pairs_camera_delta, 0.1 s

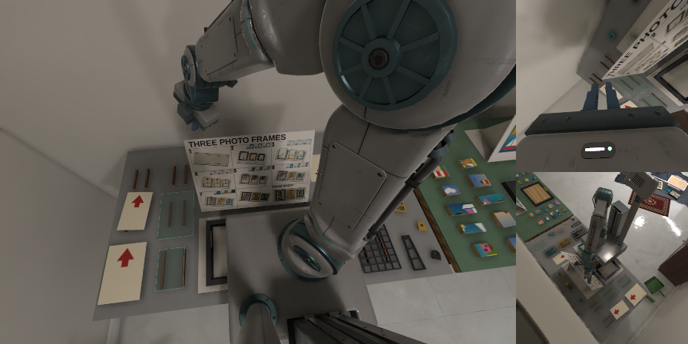R -182 -135 589, -39 26 89, 64 76 6, 14. Base. Head -6 62. Camera 796, 0 -47 -88

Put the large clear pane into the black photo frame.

position x=-40 y=+44 z=+5 rotation rx=+4.0 ry=+7.7 rz=-13.2 | base forward=+0 left=+0 turn_left=+0.0
